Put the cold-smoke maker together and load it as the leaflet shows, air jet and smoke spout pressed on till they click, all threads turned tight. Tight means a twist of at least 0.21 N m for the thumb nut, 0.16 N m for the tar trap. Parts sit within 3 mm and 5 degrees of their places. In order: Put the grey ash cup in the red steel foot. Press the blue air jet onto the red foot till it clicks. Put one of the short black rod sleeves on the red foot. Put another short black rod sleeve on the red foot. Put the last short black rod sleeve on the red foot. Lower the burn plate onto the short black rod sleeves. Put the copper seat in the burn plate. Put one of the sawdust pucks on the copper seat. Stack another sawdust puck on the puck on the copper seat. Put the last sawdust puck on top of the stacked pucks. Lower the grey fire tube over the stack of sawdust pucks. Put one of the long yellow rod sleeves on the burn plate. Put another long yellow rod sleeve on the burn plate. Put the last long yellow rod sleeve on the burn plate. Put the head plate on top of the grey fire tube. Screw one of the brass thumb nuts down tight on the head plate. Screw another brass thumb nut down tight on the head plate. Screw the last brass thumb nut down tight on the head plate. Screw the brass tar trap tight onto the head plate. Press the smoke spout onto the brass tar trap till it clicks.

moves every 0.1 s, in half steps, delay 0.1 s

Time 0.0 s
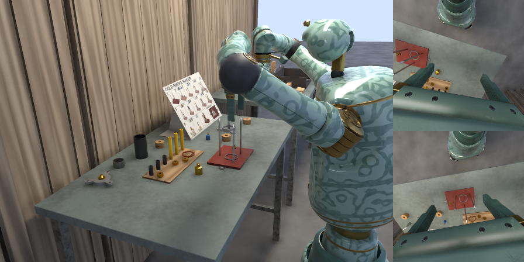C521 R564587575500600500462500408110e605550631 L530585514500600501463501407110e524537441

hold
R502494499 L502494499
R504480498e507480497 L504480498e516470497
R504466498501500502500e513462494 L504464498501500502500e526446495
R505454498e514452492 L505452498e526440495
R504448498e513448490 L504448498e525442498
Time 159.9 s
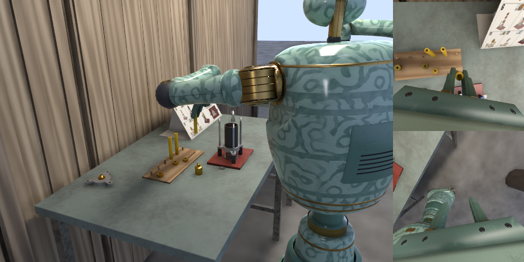C521 R650581606500600499590500544048e710532567 L496613600470590532570499571015e475567521

L574448441497524499500
L576450440497524499500
L576450440499524498500
L578452439499526498500
L578456439498526501500
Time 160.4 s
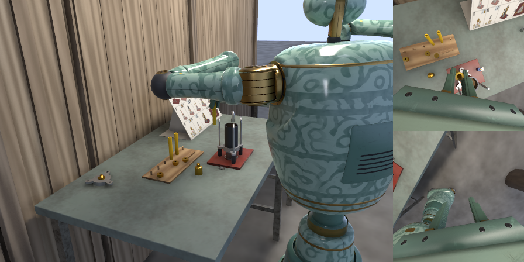C521 R650581606500600499590500544048e710532567 L519597583478590538586499551015e473557520

L576462440498524501500
L566472447497520499500
L545494463497514499500
L522516481499508498500
L510516493
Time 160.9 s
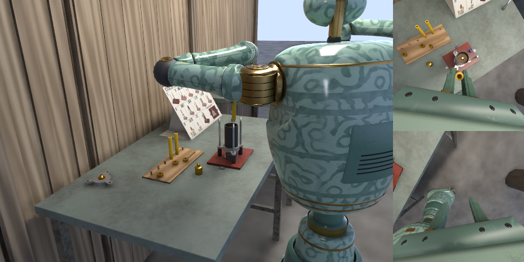C521 R650581606500600499590500544048e710532567 L535590570485590541594500535015e475551524

hold
hold
hold
L495500509
L490502517
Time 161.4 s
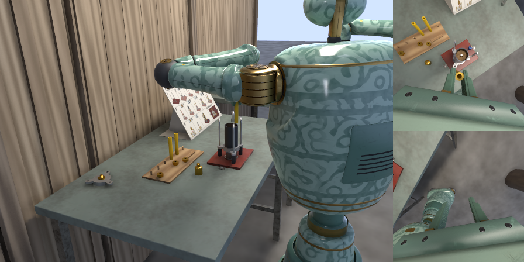C521 R650581606500600499590500544048e710532567 L536592570486590541594499534015e476552524

L490504522
L493504518501500502500
L496506511
L499508503
L500510500
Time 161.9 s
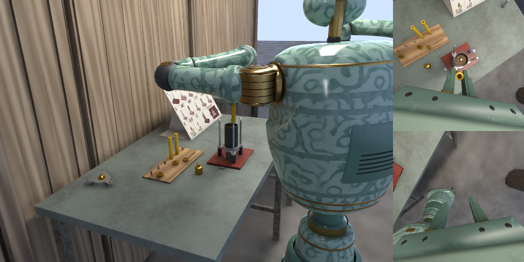C521 R650581606500600499590500544048e710532567 L534593574485590541594500534015e476554524

L501512497
L501512497
L500508500
L500504500
hold
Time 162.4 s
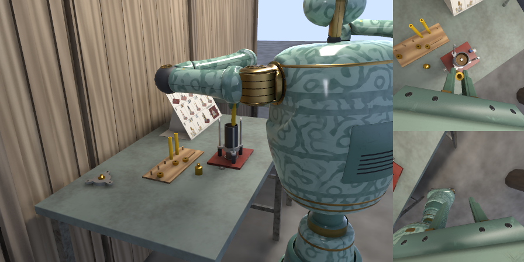C521 R650581606500600499590500544048e710532567 L534596574485590541594500534015e476556524

hold
hold
L499516498
L499534498
L500556500
L500574500
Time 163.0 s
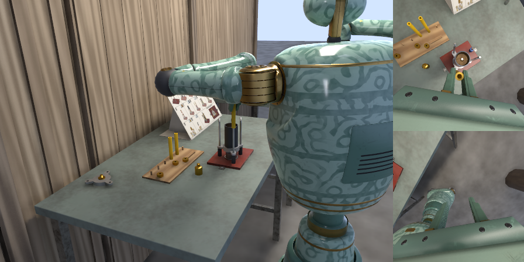C521 R650581606500600499590500544048e710532567 L534600574485590541594500534015e476559524

L500582500
L499580498
L501570497
L501556497
L499538498
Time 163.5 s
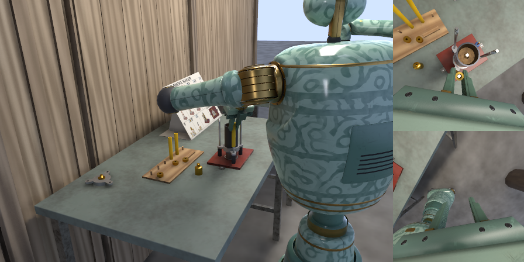C521 R650581606500600499590500544048e710532567 L534622574485590541594500534015e477574521

L499520498
L500508500
hold
hold
L500502500500500500510
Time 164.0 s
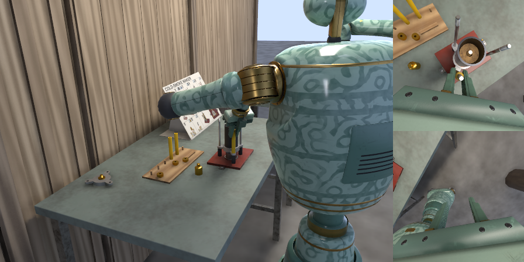C521 R650581606500600499590500544048e710532567 L534627574485590541594500534015e477578519

L500502500500500500509
hold
hold
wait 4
L499482498
L501464497
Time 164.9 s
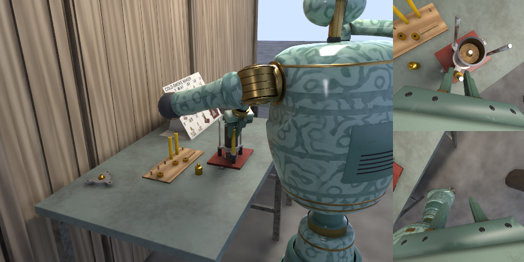C521 R650581606500600499590500544048e710532567 L534627574485590541594500534024e477577520

L502440499
L498424501
L479430507495498498500
L456446515489494496508
L432466524484490494500
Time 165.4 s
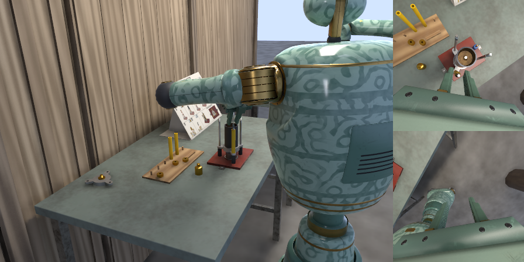C521 R650581606500600499590500544048e710532567 L532612575485590540594500535024e475567521

L413482532482488493500
L408498534482488493500
L408510534483488492500
L408522534483488492500
L412532533483488492500
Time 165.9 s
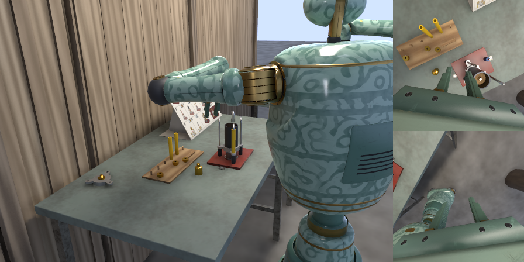C521 R650581606500600499590500544048e710532567 L507609584490597522589499545032e470564514

L413542532483488492500
L418546532485490491500
L422550530485490491500
L427550528486490493500
L445540520491492495500
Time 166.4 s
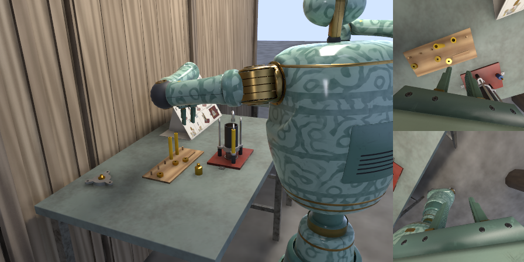C521 R650581606500600499590500544048e710532567 L484621593498600505584499555032e474568519

L466526513495496498500
L483512505498498501500
hold
hold
hold
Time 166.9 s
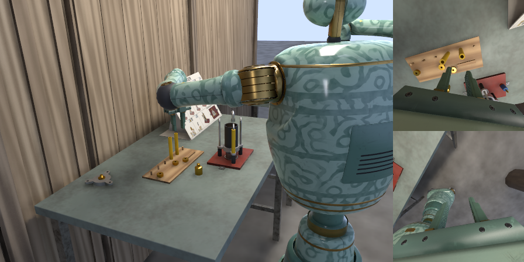C521 R650581606500600499590500544048e710532567 L477626595500600501582499557032e476570522

L494508511
L488520523
L484532529
L484540527
L488542516
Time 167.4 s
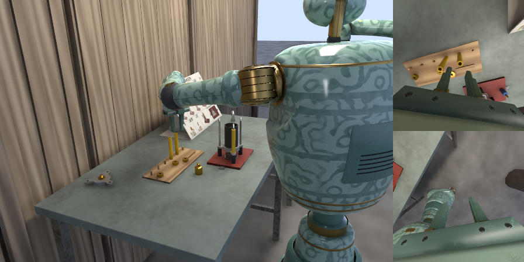C521 R650581606500600499590500544048e710532567 L474631600500600501582499557032e482572528

L494540507
L499534503
L500530500
L500516500
hold
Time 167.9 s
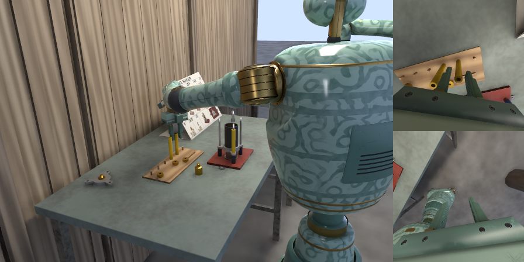C521 R650581606500600499590500544048e710532567 L473641602500600501582499557032e485576531

hold
L499500498500500500480
hold
hold
L502498499
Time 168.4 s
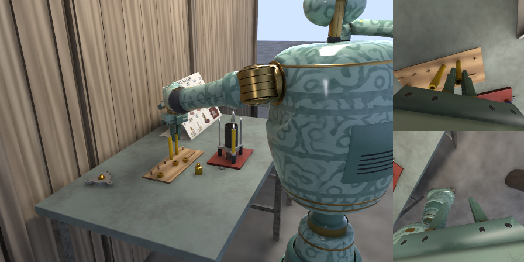C521 R650581606500600499590500544048e710532567 L473641602500600501582499557015e485576531

hold
L500498500500500500497
hold
hold
L499500498501500502497
L499500498501500502497
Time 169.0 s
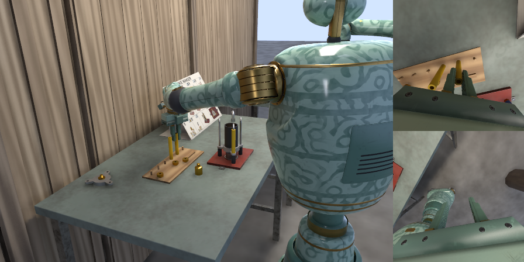C521 R650581606500600499590500544048e710532567 L473641602500600501582499557015e485576531

L501498497500500500497
L502498499
L500496500500500500497
L500484500500500500497
L502468499500500500497
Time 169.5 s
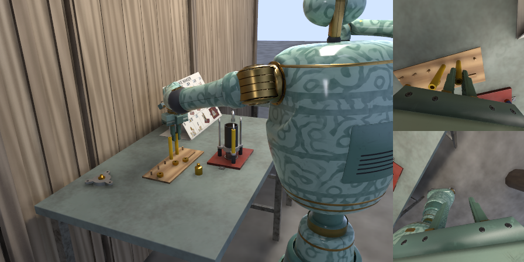C521 R650581606500600499590500544048e710532567 L473641602500600501582500557015e485576530

L504450498500500500497
L509440496
L530436489499500498497
L550432484499500498497
L564430482500500500497
